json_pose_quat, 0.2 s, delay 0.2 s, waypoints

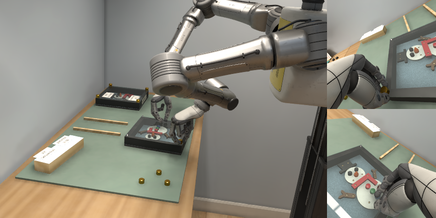R 526 -214 68, -20 17 -97, 96 24 -15, 3, tips 17 40 134, 26 61 136, 7 58 133, -11 44 71. L 428 -17 70, 0 0 -100, -91 -41 0, 9, tips 16 -36 134, 25 -63 135, 7 -59 134, -11 -46 60. Base. Camera 353 1172 635, 12 -93 -35, -99 -15 6
{"right": {"position": [0.526, -0.214, 0.068], "rotation": [0.130, -0.615, -0.777, -0.005], "gripper": 0.003, "thumb": [0.017, 0.040, 0.134], "index": [0.026, 0.061, 0.136], "middle": [0.007, 0.058, 0.133], "ring": [-0.011, 0.044, 0.071]}, "left": {"position": [0.428, -0.017, 0.070], "rotation": [0.003, -0.840, 0.543, 0.000], "gripper": 0.009, "thumb": [0.016, -0.036, 0.134], "index": [0.025, -0.063, 0.135], "middle": [0.007, -0.059, 0.134], "ring": [-0.011, -0.046, 0.060]}, "base": [0.000, 0.000, 0.000]}

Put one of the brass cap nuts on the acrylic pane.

{"right": {"position": [0.526, -0.215, 0.066], "rotation": [0.132, -0.617, -0.776, -0.004], "gripper": 0.006, "thumb": [0.016, 0.040, 0.134], "index": [0.025, 0.060, 0.134], "middle": [0.007, 0.066, 0.138], "ring": [-0.011, 0.043, 0.071]}, "left": {"position": [0.429, -0.017, 0.071], "rotation": [0.002, -0.702, 0.712, 0.000], "gripper": 0.000, "thumb": [0.017, -0.055, 0.127], "index": [0.023, -0.053, 0.131], "middle": [0.007, -0.052, 0.131]}, "base": [0.000, 0.000, 0.001]}
